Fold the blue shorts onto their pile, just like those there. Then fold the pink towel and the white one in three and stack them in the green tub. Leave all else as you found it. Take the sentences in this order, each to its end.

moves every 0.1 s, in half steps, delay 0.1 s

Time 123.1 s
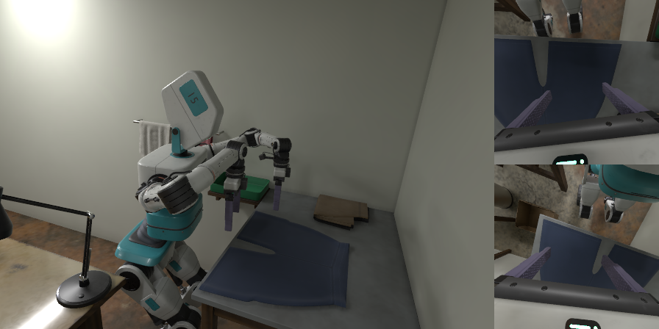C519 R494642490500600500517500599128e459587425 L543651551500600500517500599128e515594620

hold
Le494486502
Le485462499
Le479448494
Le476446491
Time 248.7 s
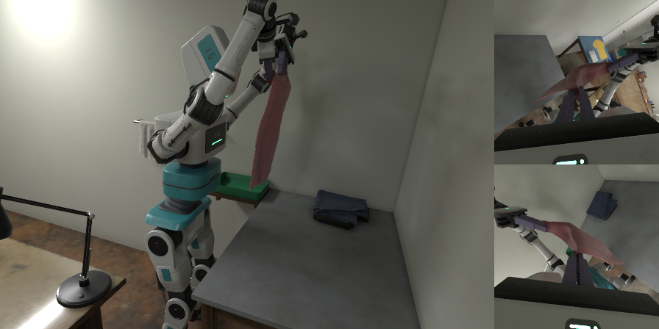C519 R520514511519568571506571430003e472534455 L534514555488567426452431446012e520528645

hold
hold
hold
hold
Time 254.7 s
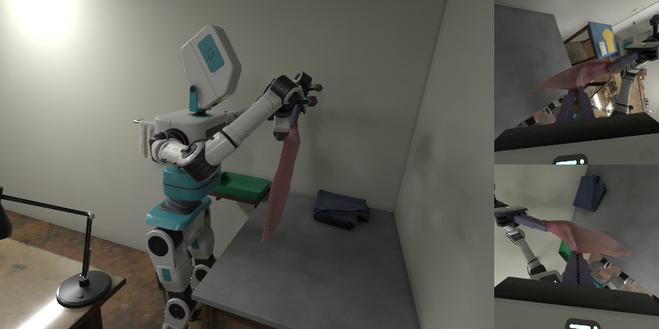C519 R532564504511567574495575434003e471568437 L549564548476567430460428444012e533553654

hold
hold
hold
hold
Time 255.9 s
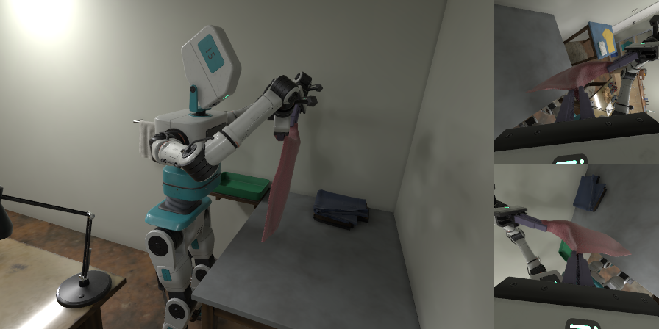C519 R532564504511567574495575434003e471568437 L549564548476567430460428444012e533553654

hold
hold
hold
hold
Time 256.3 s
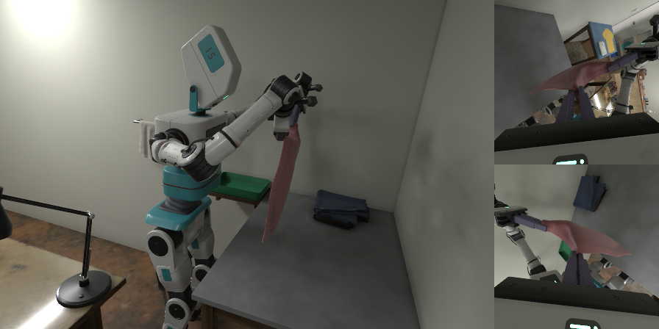C519 R532564504511567574495575434003e471568437 L549564548476567430460428444012e533553654

hold
hold
hold
hold
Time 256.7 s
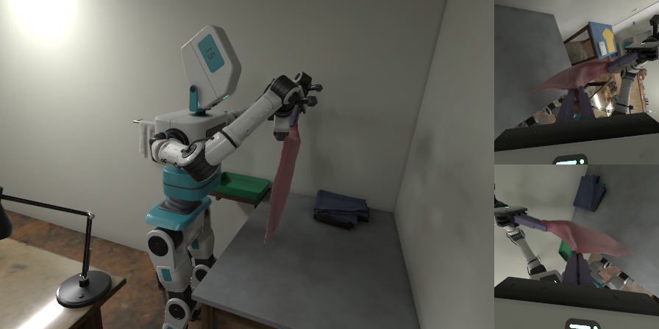C519 R532564504511567574495575434003e471568437 L549564548476567430460428444012e533553654

hold
hold
hold
hold
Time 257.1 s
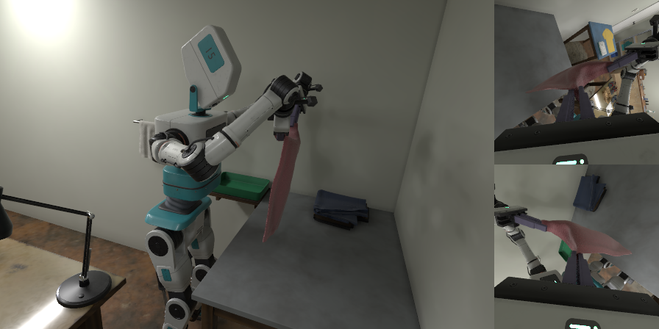C519 R532564504511567574495575434003e471568437 L549564548476567430460428444012e533553654

hold
hold
hold
hold
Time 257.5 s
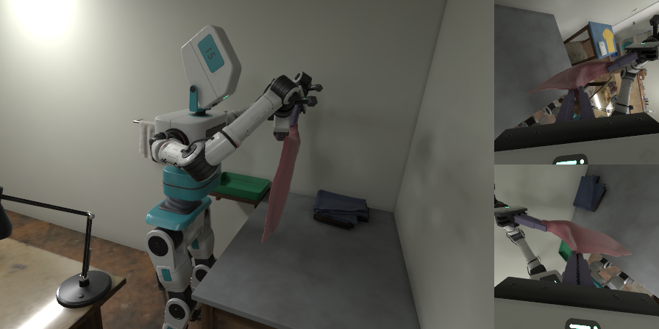C519 R532564504511567574495575434003e471568437 L549564548476567430460428444012e533553654

hold
hold
hold
hold
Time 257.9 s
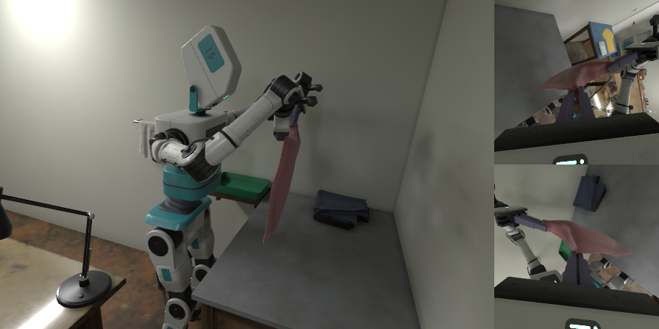C519 R532564504511567574495575434003e471568437 L549564548476567430460428444012e533553654

R504514499 L504514499
R508528497499500498500 L508528497499500498500
R509536497 L511536496
R509536495 L509534497e499512509
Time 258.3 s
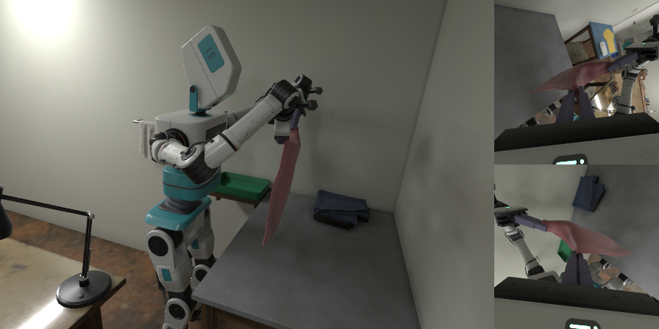C519 R534568504511567574496574433003e470570436 L550568548477567430459428444012e533555654

R509534495499502498500 L508534497499500498500e498508507
R509532497 L508532497
R509530497 L511530496
R511528496 L513528495499500498500
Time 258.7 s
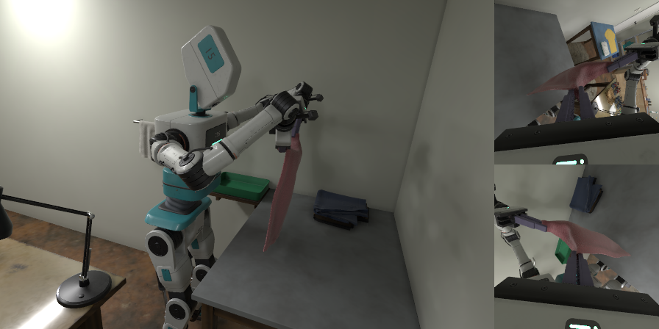C519 R535575503513567573496574433003e469574435 L552575547477567430459428444012e533557655

R513526494499500498500 L513526495
R513524494 L511524496
R513524495 L513524495499498498500
R513524495497500499500 L515524495
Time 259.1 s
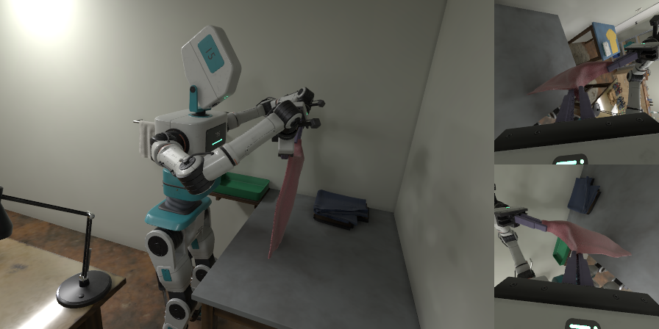C519 R538581502513567573497574433003e469576435 L555581546478567429458428445012e534560655

R519522494 L519522494499500498500
R525520492499500496500 L522520490499500496500e507500489
R526522489 L526522489
R526520489499500496500 L526520491499500496500
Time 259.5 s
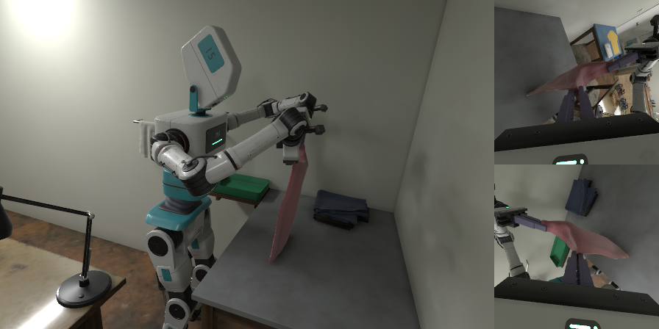C519 R543586500514567573498573432003e470578435 L559586544480567429457429445012e535562654

R526520491 L526520491
R526520491499502498500 L526520489499500496500
R524522490499502496500 L524522490
R522522490 L524522490499498496500
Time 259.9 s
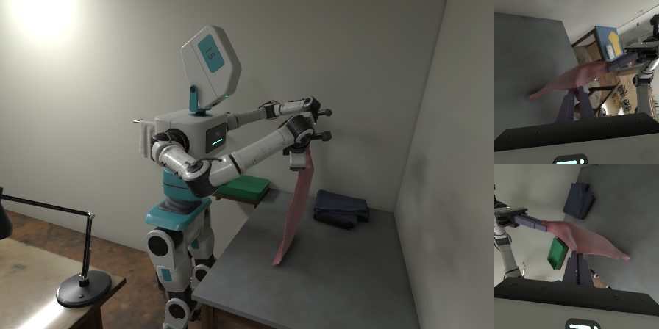C519 R548591498516567572500573432003e472580437 L565591542481567428455429446012e537564651

R524522490499500496500 L523524492
R525524492 L525522492499500496500
R525524492499502498500 L525522492e505504490
R523524492499502496500 L522524490499500496500
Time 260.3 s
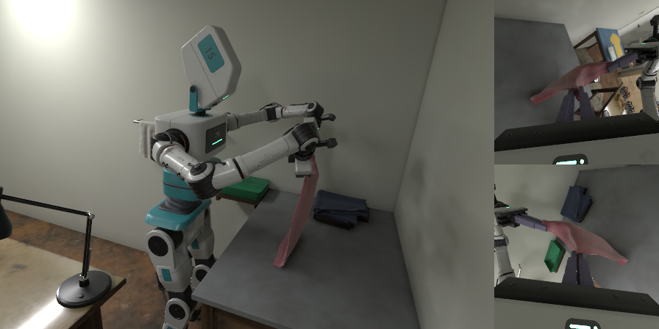C519 R554596496517568572501573431003e474581438 L570596540482567428453430446012e539566649

R522522490497500497500 L522524490
R522522490497500497500 L523524492499500496500
R522524490 L523522492e510524486
R523524492499500496500 L522522490499498496500
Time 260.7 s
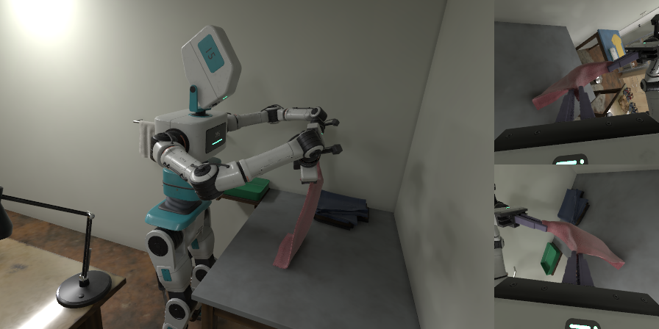C519 R559601494519568571503572430003e476583439 L575601538484567427452430447012e540568646

R525524492 L524524490
R524522490499500496500 L525524492499500496500
R524522490499500496500 L523524492499500496500
R525524492499500496500 L522524490499500496500
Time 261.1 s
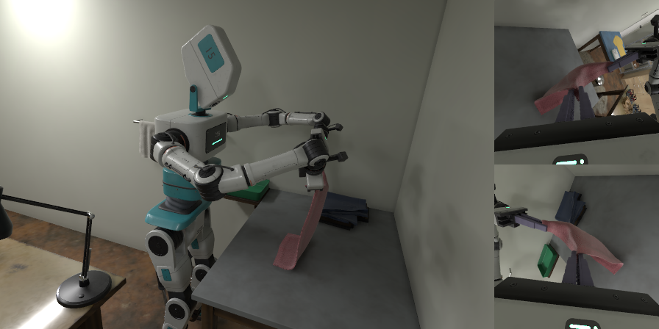C519 R564606493520568571505571430003e479584441 L580606536485567427450431447012e542572643

R525526492498502494500 L525524492499500496500
R524526490496502495500 L525526492499500496500
R524524490497500497500 L524524490498500494500
R525524492499500496500 L524524490498500494500
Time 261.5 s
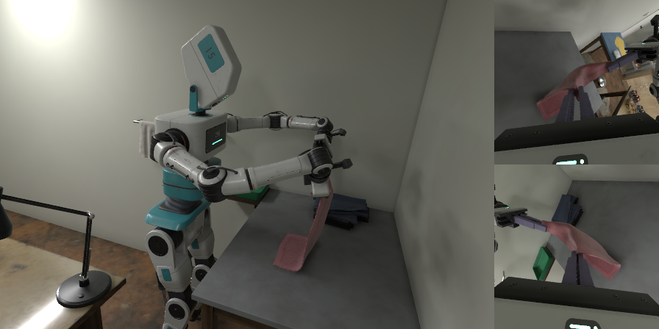C519 R569612491522568569507570429003e481586443 L585612534487566426448432448012e544575640

R525526492498500494500 L525524492498498494500
R524526490498500494500 L524526490
R522524490498500494500e507504508 L524524490499500496500e505556477
R522524490496500495500 L524524490498500494500e503580472
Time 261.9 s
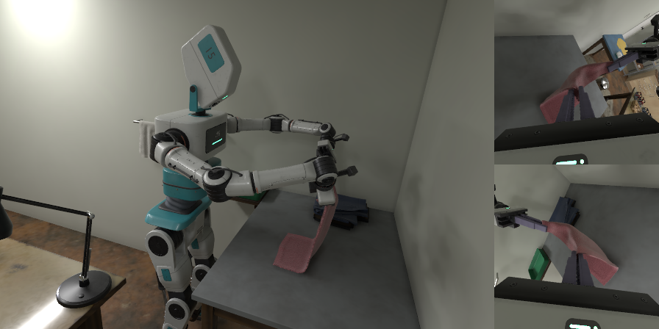C519 R574617489525568569509569428003e484587446 L591617532490566425446433449012e545578637

R522520490 L523524492e498576469
R521518493499500496500 L518516492499500496500e494576458
R515516495 L515516495e490568459
L511512501499498498500e495538479
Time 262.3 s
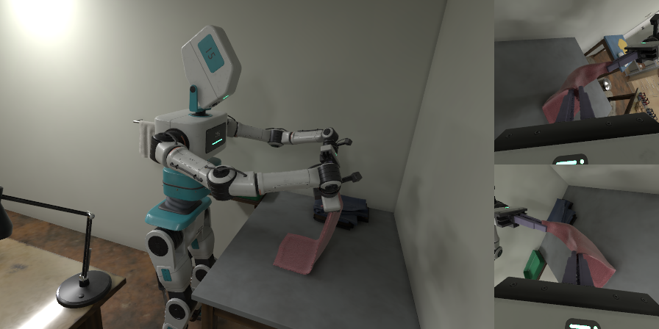C519 R579622487526568568511568428003e487587449 L595622530491565425444434449012e545595629

R502500499
hold
R500500500
hold
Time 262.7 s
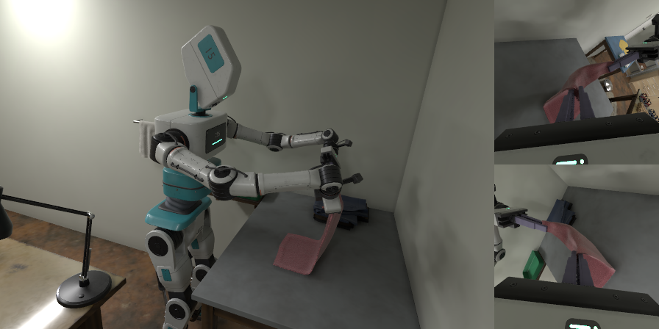C519 R579622487527568568511568427003e488587450 L596623531492565425444435449012e544600626

L499498498
hold
L499498498
hold
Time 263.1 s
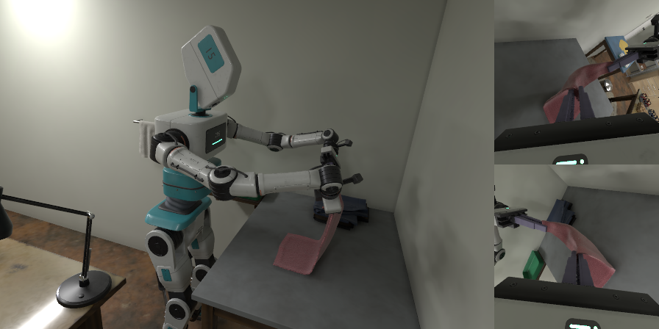C519 R579623487527568568511568428003e488588450 L596622531492565425444435449012e544600626

hold
hold
hold
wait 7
R487502505501500502500 L487502505501500504500
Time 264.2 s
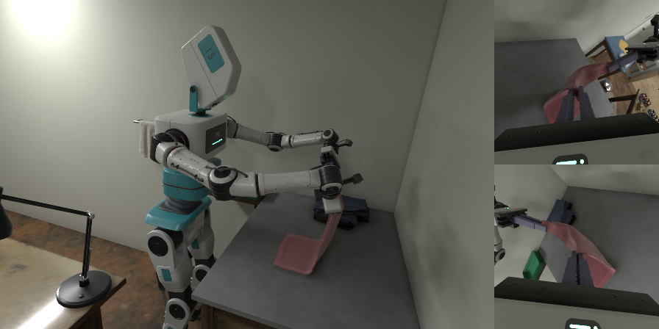C519 R579623487527568568511568428003e488588450 L596622530492565425444435449012e544600626

R474506509501500504500 L474506509502500506500
R468508511502500506500 L468508511502500506500
R468508511502500506500 L468506511502500506500
R470508510502498506500 L470508510502502506500
